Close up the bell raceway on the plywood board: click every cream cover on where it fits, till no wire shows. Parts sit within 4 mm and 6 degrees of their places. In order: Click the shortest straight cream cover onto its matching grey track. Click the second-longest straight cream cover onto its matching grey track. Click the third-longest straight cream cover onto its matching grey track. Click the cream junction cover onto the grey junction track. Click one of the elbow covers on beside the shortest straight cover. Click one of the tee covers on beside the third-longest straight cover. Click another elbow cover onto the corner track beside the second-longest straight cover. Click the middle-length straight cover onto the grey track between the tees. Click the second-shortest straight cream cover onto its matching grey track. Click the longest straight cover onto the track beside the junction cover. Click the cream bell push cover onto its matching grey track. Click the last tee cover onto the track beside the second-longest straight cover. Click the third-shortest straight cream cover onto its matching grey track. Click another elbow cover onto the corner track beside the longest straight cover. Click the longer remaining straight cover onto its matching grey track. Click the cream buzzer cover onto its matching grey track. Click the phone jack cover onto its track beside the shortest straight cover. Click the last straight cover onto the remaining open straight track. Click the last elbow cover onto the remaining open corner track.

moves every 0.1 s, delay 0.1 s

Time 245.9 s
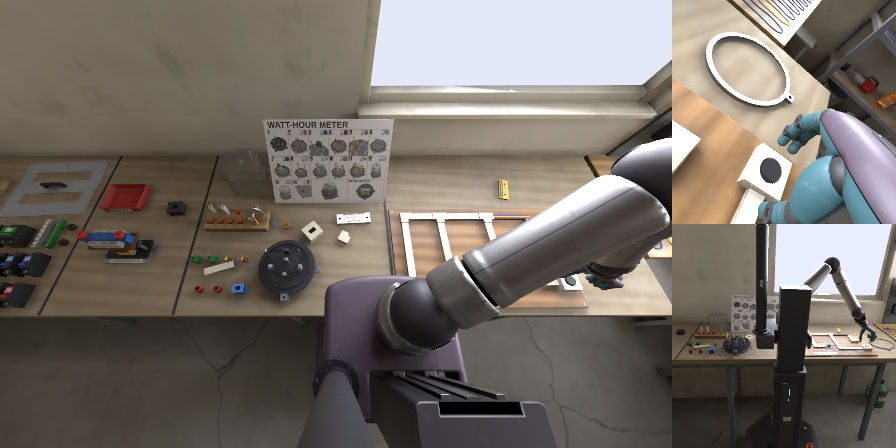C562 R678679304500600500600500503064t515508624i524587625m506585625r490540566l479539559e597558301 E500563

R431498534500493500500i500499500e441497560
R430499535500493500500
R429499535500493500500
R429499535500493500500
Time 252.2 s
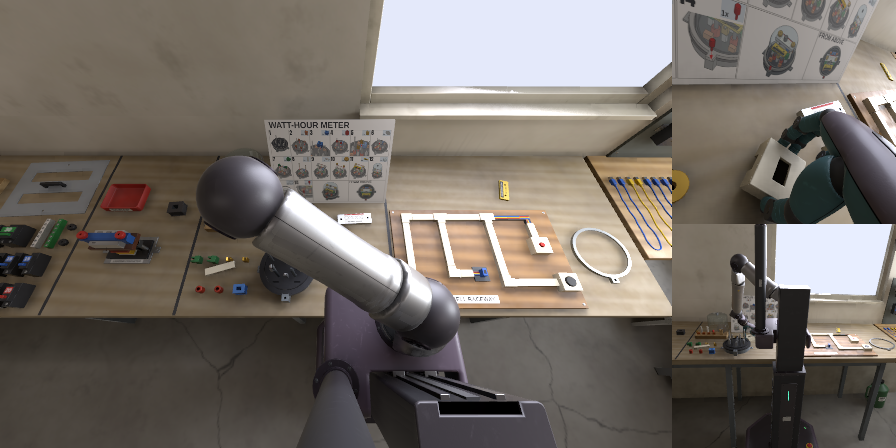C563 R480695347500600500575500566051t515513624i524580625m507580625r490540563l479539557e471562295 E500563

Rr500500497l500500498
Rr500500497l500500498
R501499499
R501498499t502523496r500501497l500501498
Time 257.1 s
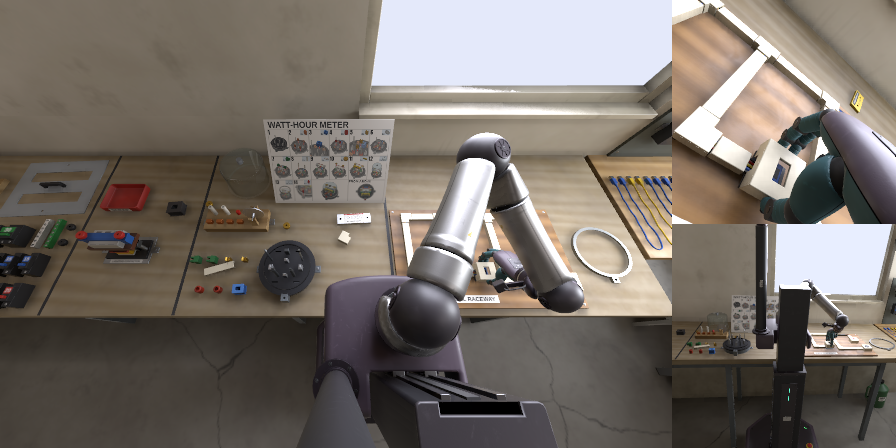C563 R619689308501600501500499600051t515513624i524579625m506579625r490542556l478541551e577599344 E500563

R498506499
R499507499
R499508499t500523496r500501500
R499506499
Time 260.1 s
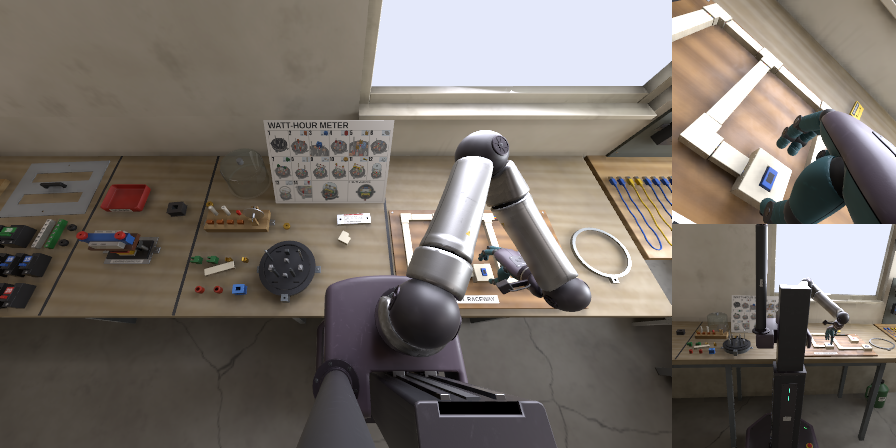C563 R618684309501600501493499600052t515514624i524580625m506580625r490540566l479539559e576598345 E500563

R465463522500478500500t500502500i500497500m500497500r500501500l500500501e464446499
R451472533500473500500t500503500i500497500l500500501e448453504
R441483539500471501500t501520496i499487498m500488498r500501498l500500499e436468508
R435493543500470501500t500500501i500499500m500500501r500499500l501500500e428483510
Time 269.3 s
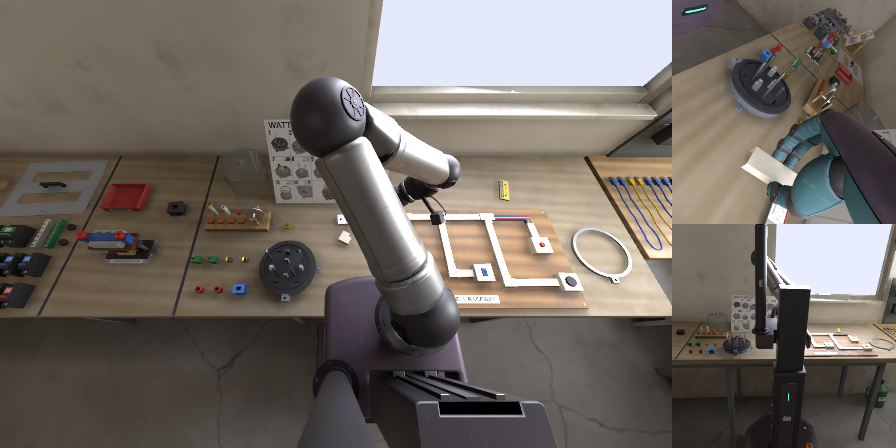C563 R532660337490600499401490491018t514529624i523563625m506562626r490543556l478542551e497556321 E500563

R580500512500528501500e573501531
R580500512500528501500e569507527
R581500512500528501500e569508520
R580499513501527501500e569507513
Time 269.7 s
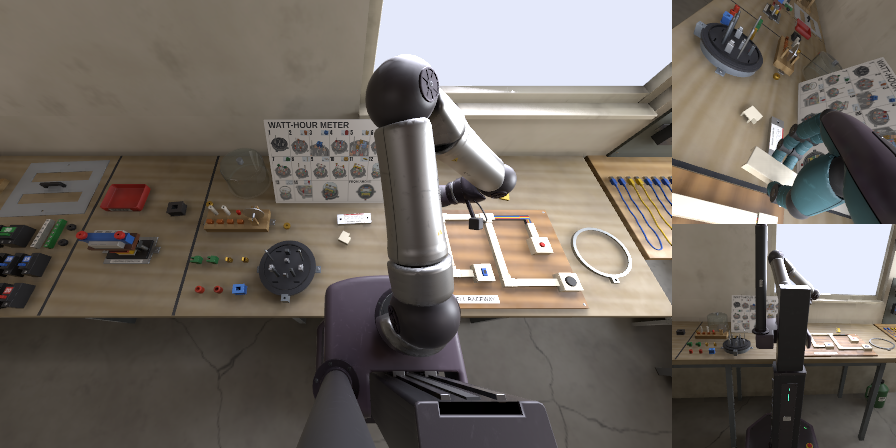C563 R560660342489599502404489524018t514529624i523563625m506562626r490543556l478542551e522556333 E500563

R580499512501527500500e565509508
R580500512501527500500e559515507
R579500512501528500500t502522493m500489496e555518505
R579500513501528501500e552520503
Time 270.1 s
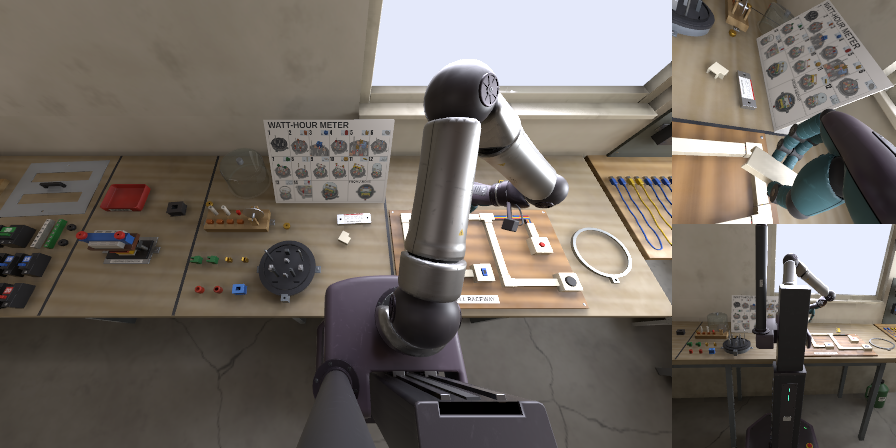C563 R588660347489599506417488554018t514529624i523563625m506562626r490543556l478542551e546560338 E500563

R579499513501528501500e550519500
R579500512502528500500e548520497
R578503512502528500500e546520495
R577508513502528500500e544523494
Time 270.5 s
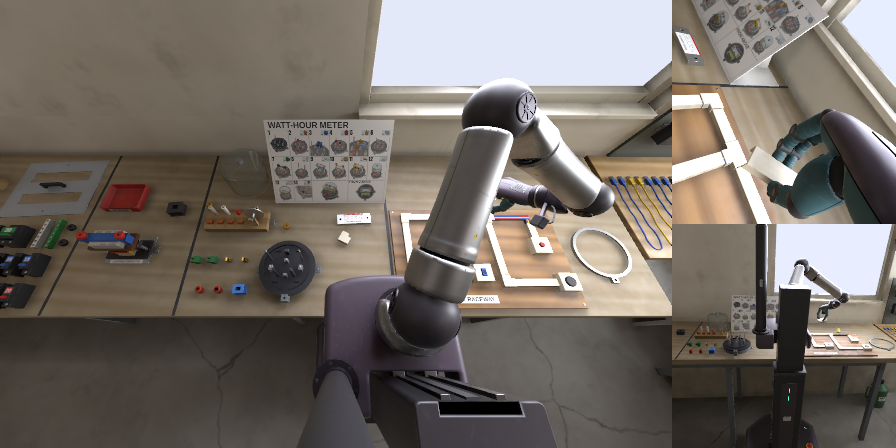C563 R616660351491599511440486579018t514529624i524563625m507562626r490543556l478542551e564567338 E500563

R575514513502527500500e542526493
R570525512502527499500e539531494
R563536511502527499500e535534495
R548546509502526499500t503521493m499488495e527535498
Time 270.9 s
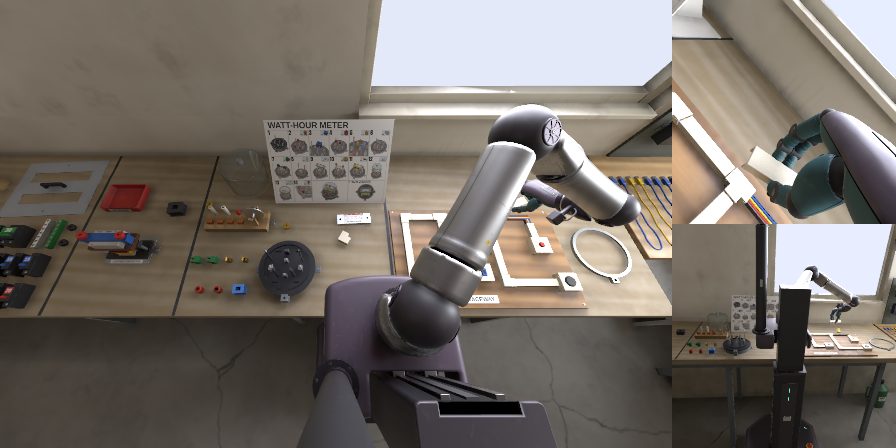C563 R642666356494599515469484594018t514529624i524563625m507562626r490543556l478542551e579576335 E500563

R533551506501523499500e518533501
R518549504501519499500e510528503
R508541502501514499500e504521504
R502526501501509499500
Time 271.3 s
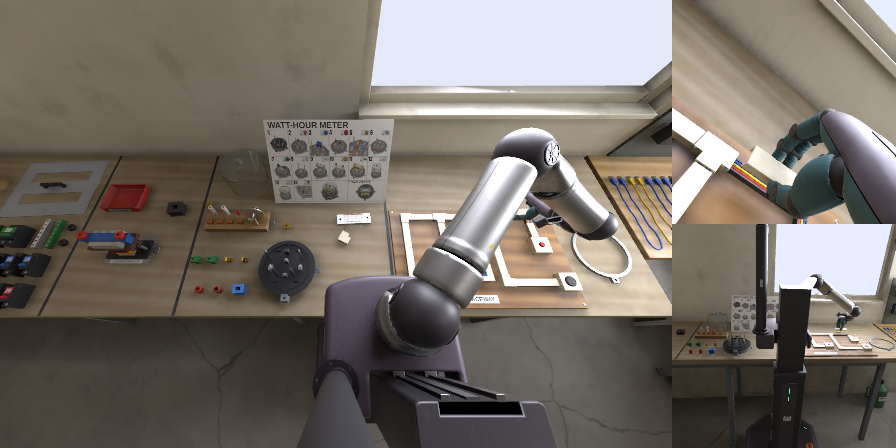C563 R654683358498599517495483598018t515529624i524563625m507562626r490543556l478542551e588588335 E500563

hold
hold
hold
hold
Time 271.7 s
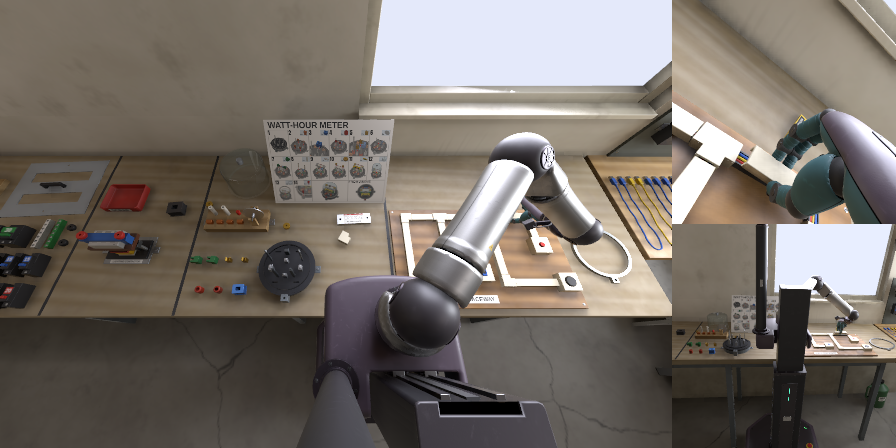C563 R655688358500598518500482598018t515529624i524563625m507562626r490543556l478542551e588591335 E500563

hold
hold
R497499499
hold
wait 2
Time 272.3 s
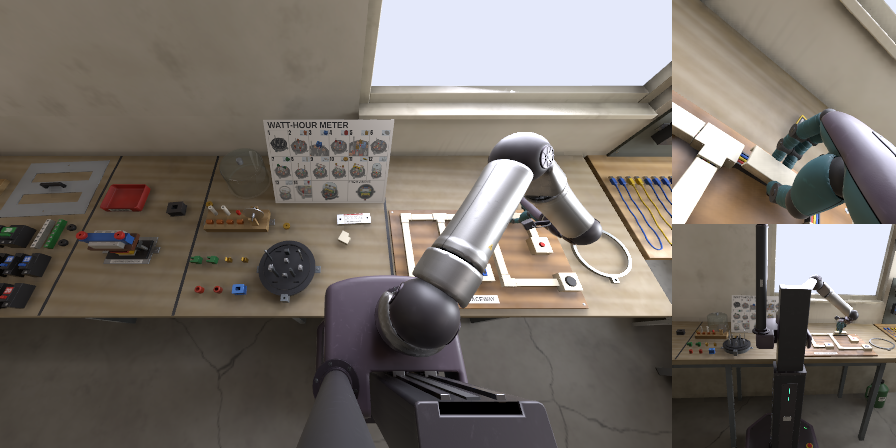C563 R654688358500598517500483598018t515529624i524563625m507562626r490543556l478542551e588591335 E500563

hold
R499499500501498499500
R498500500502496499500
R498504499502496499500
R499507499
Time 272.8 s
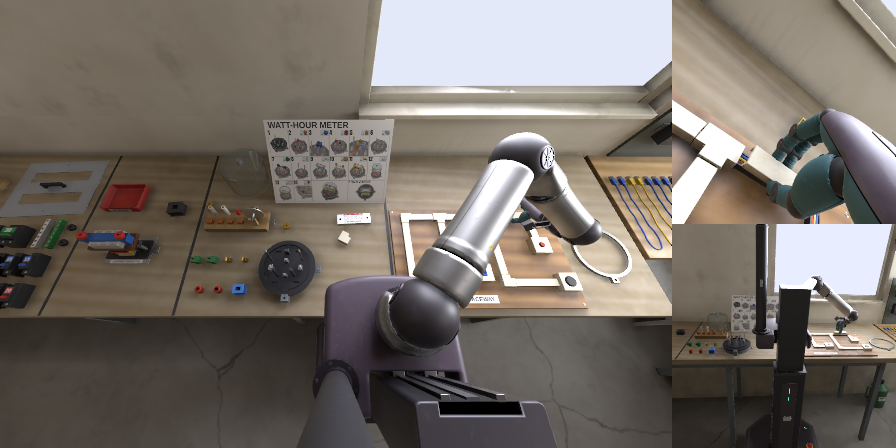C563 R654688359500598519497481598018t515529624i524563625m507562626r490543556l478542551e588591335 E500563

R498508499
R497507500
R496504501
R497501503
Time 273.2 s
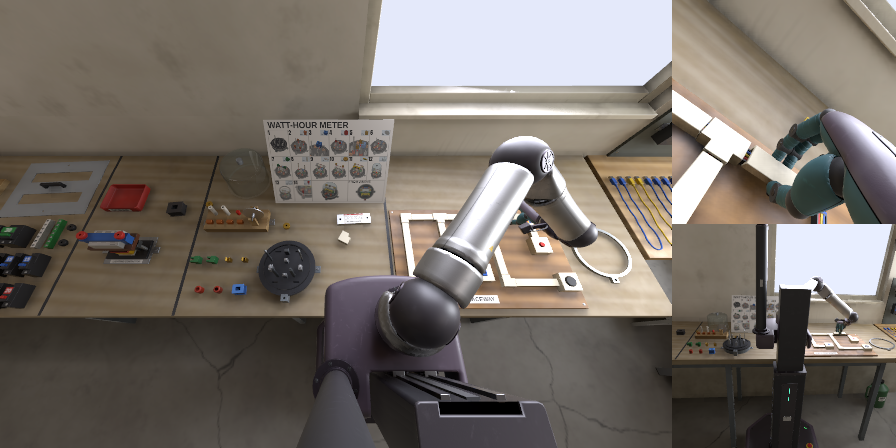C563 R653691359500598519496481598018t515529624i524563625m507562626r490543556l478542551e589593335 E500563

R498499504
R499499504
R499500503496500500500
R499500503492500500500
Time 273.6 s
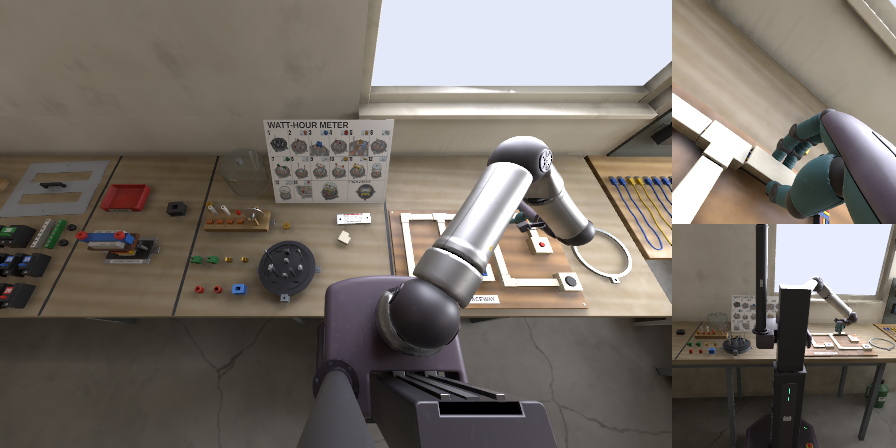C563 R653692360500598519496481598018t515529624i524563625m506562626r490543556l478542551e589593335 E500563

R499501503489500500500
R499503503488500500500
R498507502490500500500
R498510501
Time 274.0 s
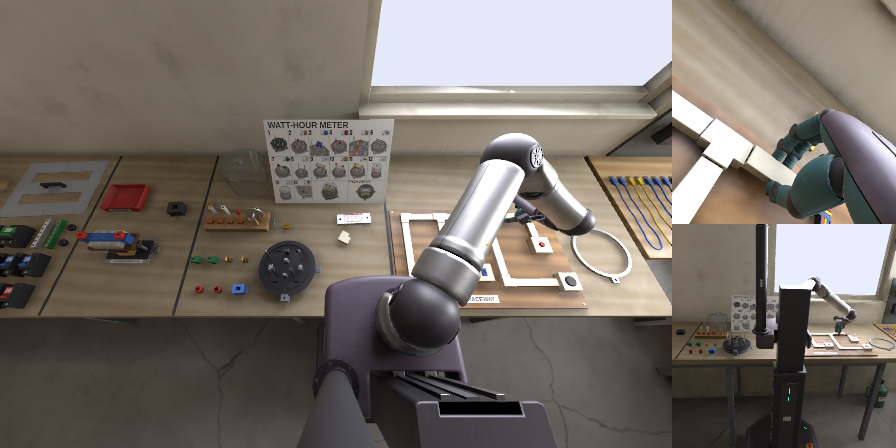C563 R653693361500600506496494600018t515529624i524563625m506562626r490543556l478542551e586593338 E500563

R498508500497500500500
hold
hold
hold
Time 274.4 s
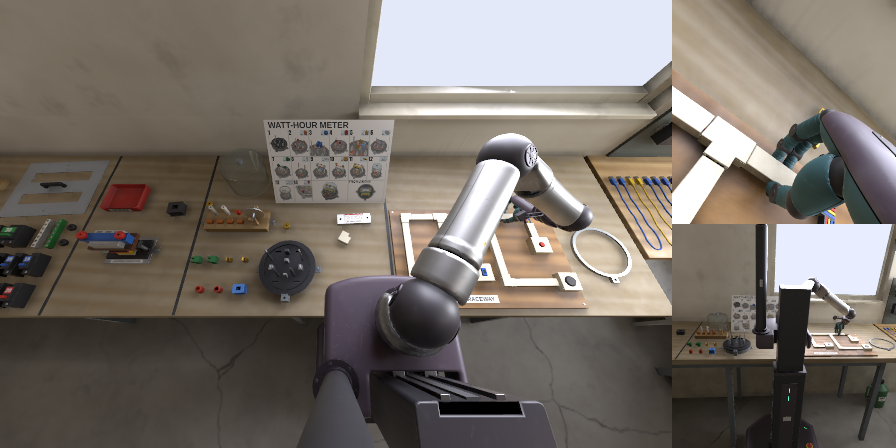C563 R653694361500600502496498600018t515529624i523562625m506561626r490543556l478542551e585595339 E500563

Rt504534485i498485494m499484492r500500501l500500501
R498506499t507547474i497478490m498477487
R498509499t507547473i497477490e500509502
R498513499r500500499
R497516499l501500499
R497518498t505548473i491480491m496477488
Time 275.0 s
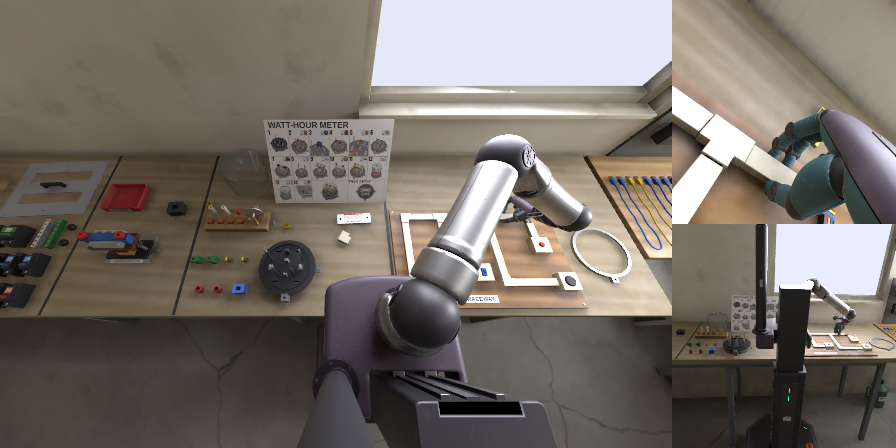C562 R654694361501600502497498600017t517529624i530560624m509560624r490543556l478542552e585596340 E500563

hold
hold
R498517499
hold
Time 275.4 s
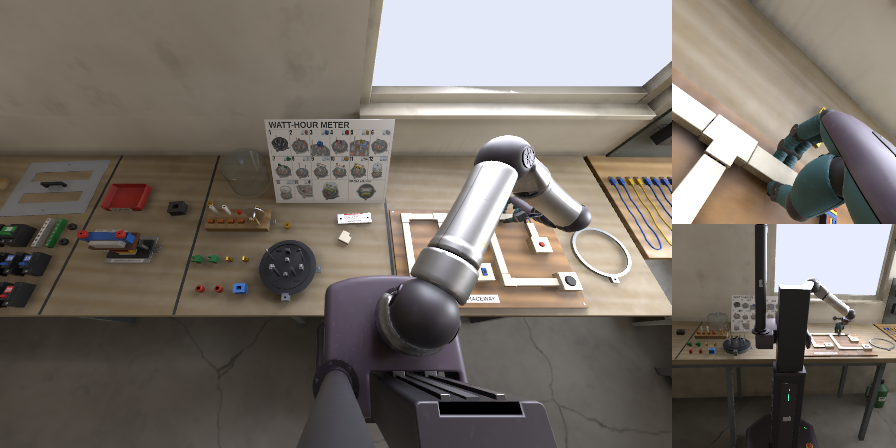C562 R654695362501600502496498600017t514529624i522561624m507561625r490543556l478542551e586596340 E500563

hold
R498508499t503526491i499489496m499488495
R498501499t499500500i500499500m500499500
R499499499t500498500i500502500m500502500
R499497499t500496500i500504500m500504500
R498487498501498500500t501491500i500512501m500512500r500499502l500499501
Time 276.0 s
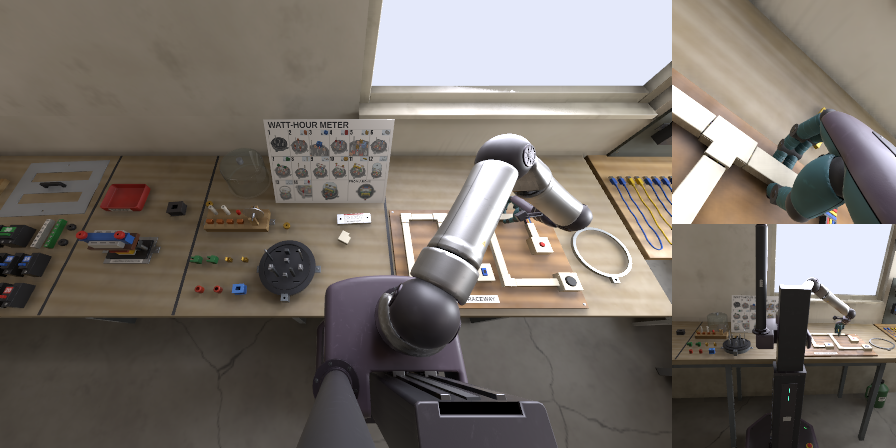C563 R653694361500600502496498600021t514527624i522562625m507562625r490543556l478542551e584595339 E500563

R493475498501496500500t501483500i501520501m500520500r500498506l500498505
R478466495500489500500t501486500i501514501m500516500r500499505l500499504e484477504
R460465493500483500500t500493500m500509500r500499503l501498504e474472507
R441472491500478500500r500500502l501499504e467471509
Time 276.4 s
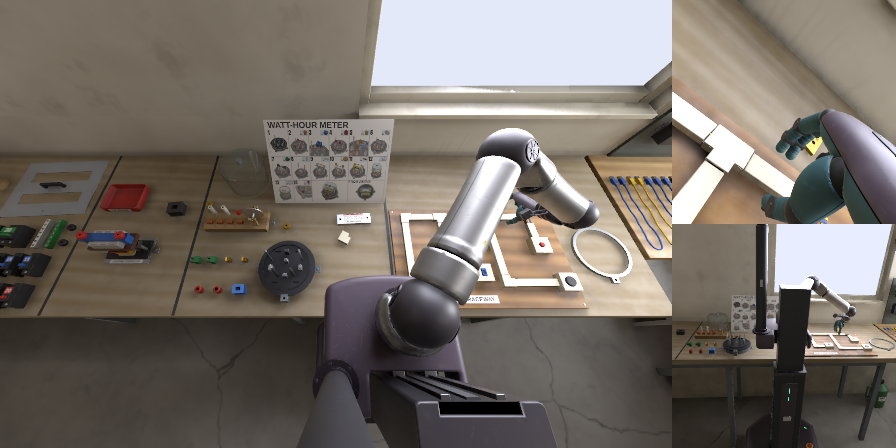C563 R650688360500600502491498600052t515513624i523580626m507579625r490541560l478540554e582591339 E500563

R430481490500475500500t500501500e462474510
R423490489499474500500r500500502l500500503e459477510
R421495489499473500500m499500500r500500502e457480509
R420498488499473500500e455482508
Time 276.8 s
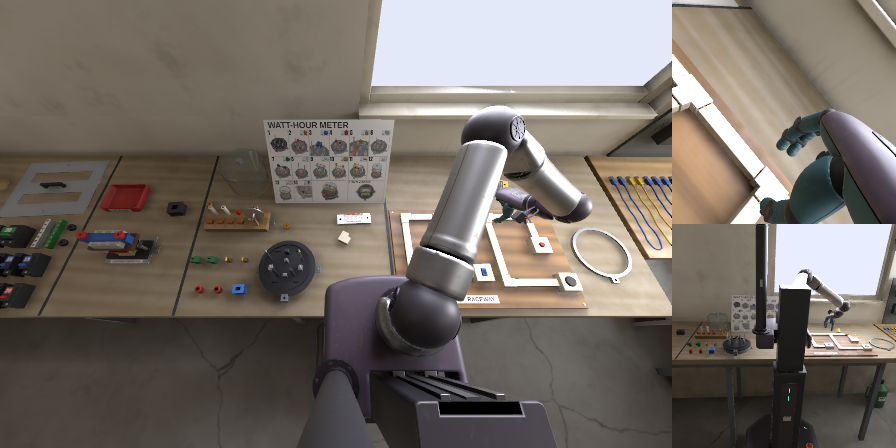C563 R628680357500600502463498593054t515512624i523580626m507581625r490541563l479539558e570581343 E500563

R420499488499473501500r500500502l500500501e455483506
R420500488499473501500e454484504
R420500488500473501500r500500502e452484501
R420500488500473501500e449485499
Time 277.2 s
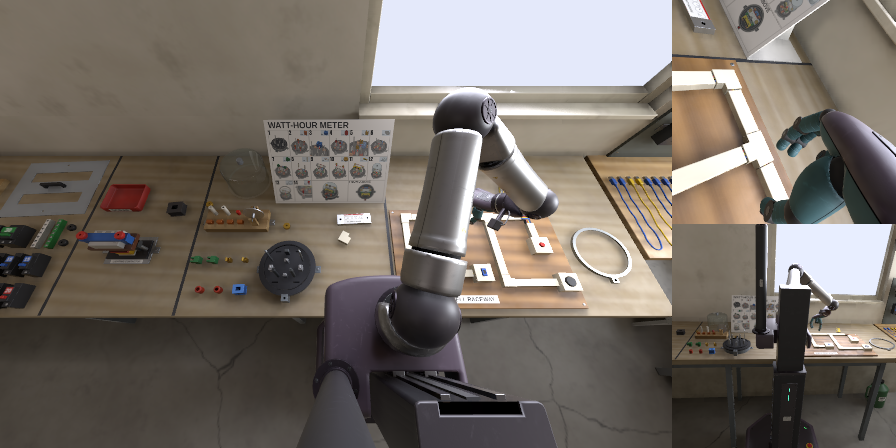C563 R601680354500600501436499577054t515512624i523580626m506581625r490541565l479539559e554574345 E500563

R421500488499473500500e447485496
R421500488499473500500e446485492
R421500488499473500500e445485488
R421500488500473501500e445485484
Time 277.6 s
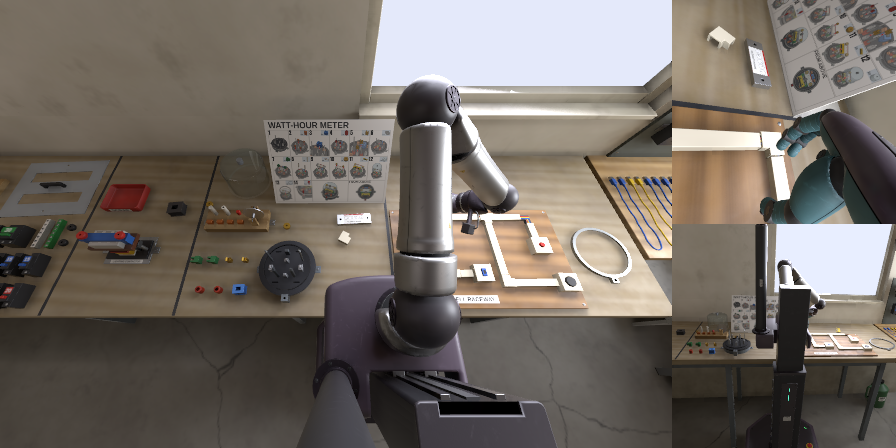C563 R573680350500600501414500552054t515512624i523580626m506581625r490541566l479539560e535569344 E500563

R422499488500474501500e445485480
R422500488500474500500e446485475
R422500488500474500500e448485471
R423501488500474500500e450487469
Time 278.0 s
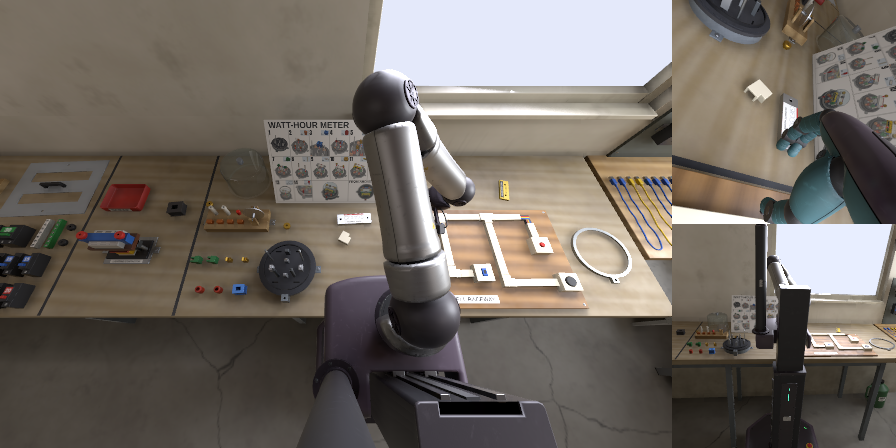C563 R545680347500600501402500522054t515512624i523580626m506581625r490541566l479539560e516563337 E500563

R425503488499474500500e454491469
R431508489499476500500e460497474
R441514491500479500500e467504481
R458520493500483501500e476513494
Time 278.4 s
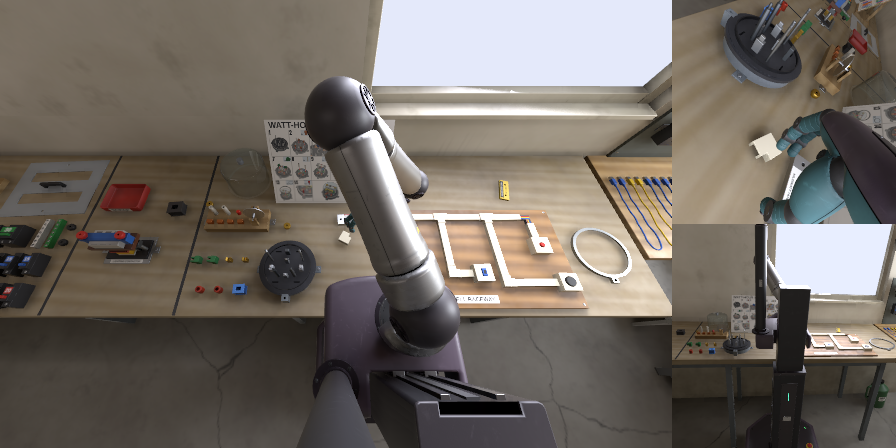C563 R519681343501600500400500490054t515512624i523580626m506581625r490541566l479539560e499559326 E500563

R474523495500487501500
R488517497500492501500
hold
R500502499
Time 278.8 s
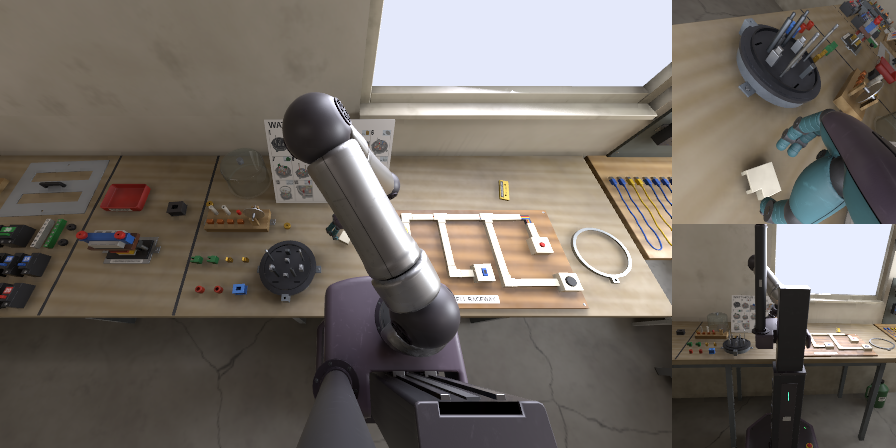C563 R507688341500600499404500473054t515512624i523580626m506581625r490541566l479539560e493564325 E500563

hold
hold
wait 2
R503500499
hold
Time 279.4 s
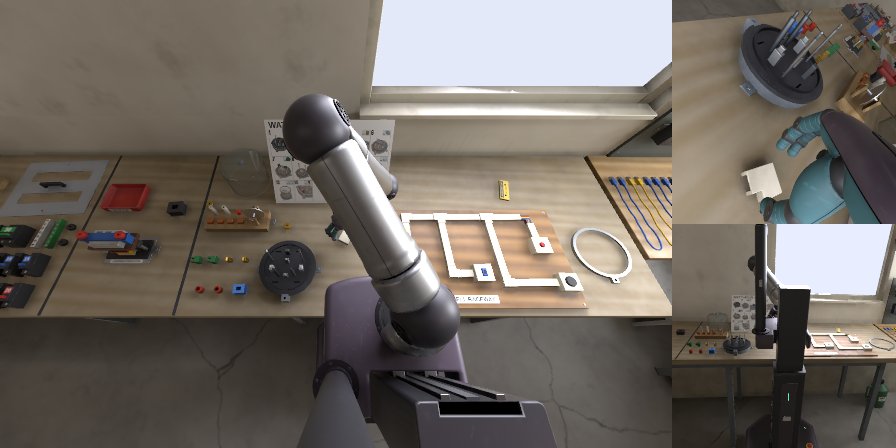C563 R507689341500600500404500472054t515512624i523580626m506581625r490541566l479539560e492565326 E500563

hold
R502499499
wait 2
R501509500t500505500i500495499m500496500
R501519500t500506500i500495499m500495500
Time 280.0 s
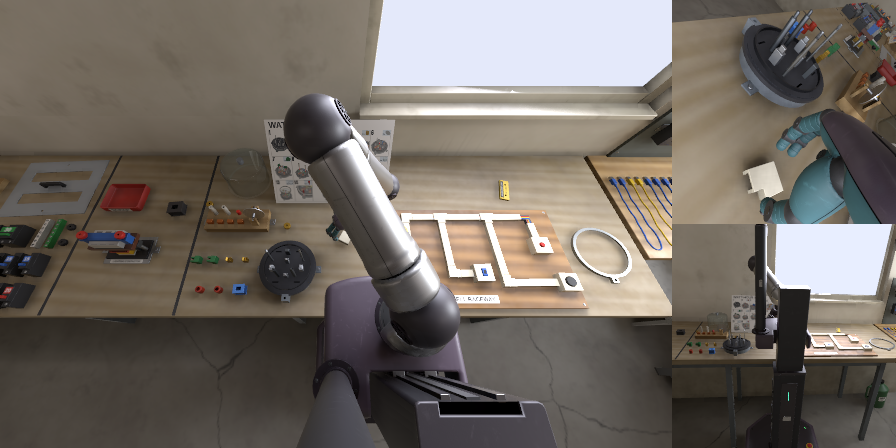C563 R507689341500600500404500472054t515512624i523580626m506581625r490541566l479539560e493565326 E500563

R502523499500500499500i500495500e516508517
R501518499t500504500i500496500m500495500e532496518
R501509499501500500500t500503500i500496500m500496500e531491513
Rt500503500i500496500m500496500e518494507
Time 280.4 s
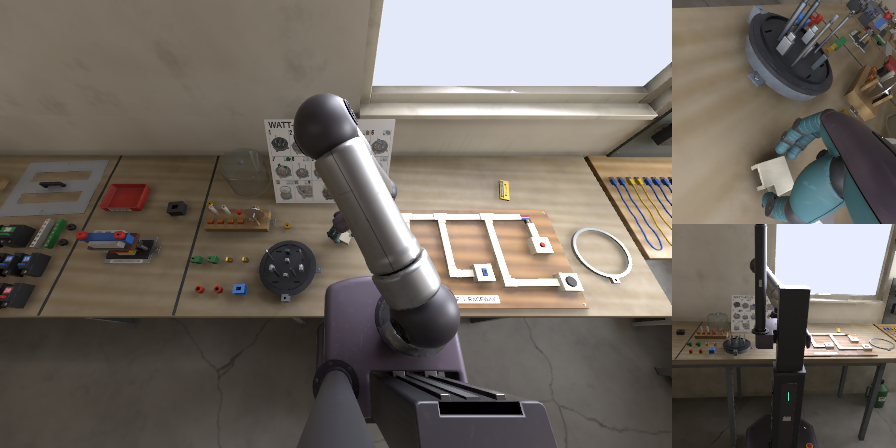C563 R508696341501600499404501472043t515518624i523575625m506576625r490541566l479539560e498567331 E500563

Rt500504500i500496500m500496500
Ri500496500m500496500
Rt500504500i500496500m500496500
Rt500504500i500496500m500496500
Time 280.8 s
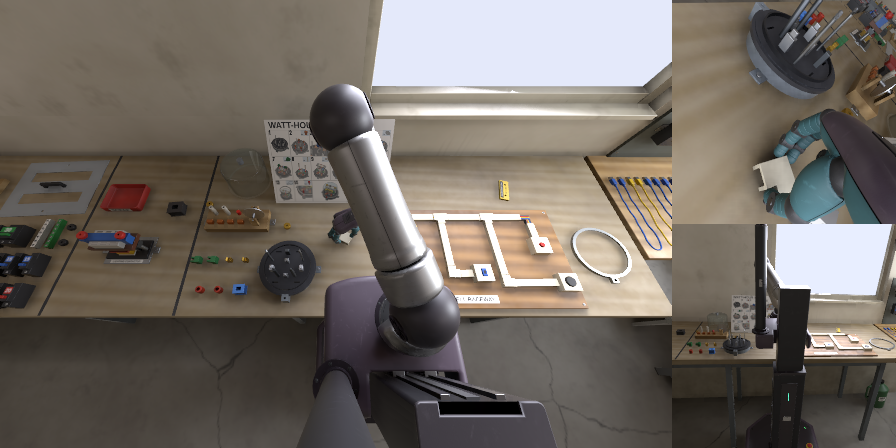C563 R507697341500600500404500472034t515521624i523570625m506571625r490541566l479539560e502566333 E500563

R501499499t500499500i500501500m500495500
R501496499500501500500t501507499i500498499m500497499r500500499l500500499
R503484500500504500500t501515497i499494499m500495498r500500497l501500497
R508470500500508500500t501517497
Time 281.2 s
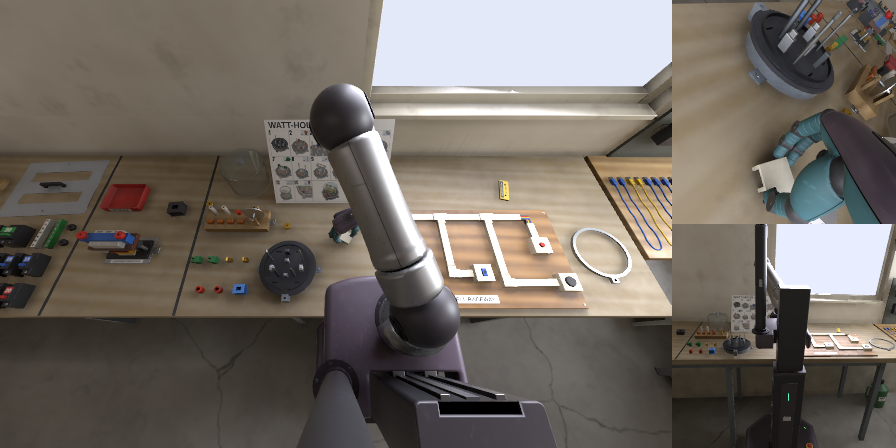C563 R507696341500600500404500473032t515522624i523568625m506568625r490541566l478539559e502565333 E500563

R524460502500516499500t500512497i500495499r499500497e516467480
R542459504500524499500t501512497i499493498m500494497r499500497l501500497e523468483
R560467506500530498500t501512497m500493497e531476492
R572476508500533498500t501516496i499491498m500491497r500500497e536486503
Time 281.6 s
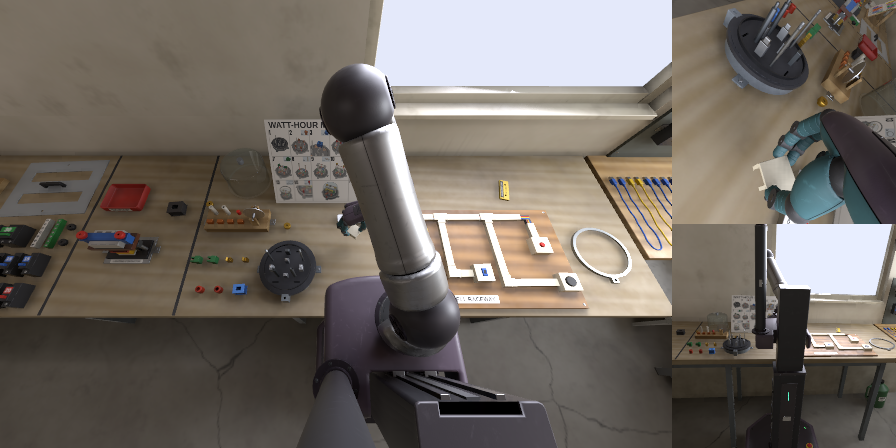C563 R517683343502600500400502493029t515524624i524568625m506569625r490540562l479539556e507555327 E500563

R579485509500534498500t501518496i499490498m500490498r500501497l500500498e539496512
R582492509500535498500t502520495m500490497l500500498e540504516
R582496509500535498500t502521494i499490497r500501497e542509518
R582498509499535498500m500490496l500501498e542512518
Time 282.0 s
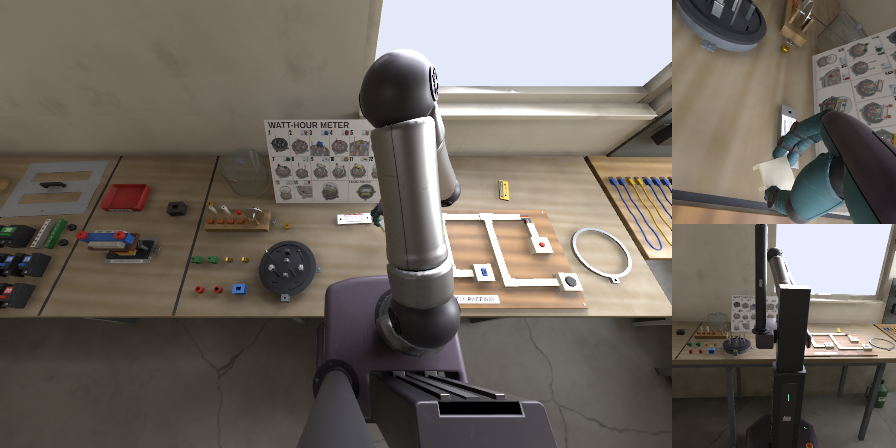C563 R544678346503600499406504535028t515524624i524567625m506568625r490541558l479539553e520552330 E500563

R582499509499535498500r500501498e542514518
R583500509499535498500e542515516
R583500508499535498500e541516513
R583500509499535498500r500501499l500501500e540517511
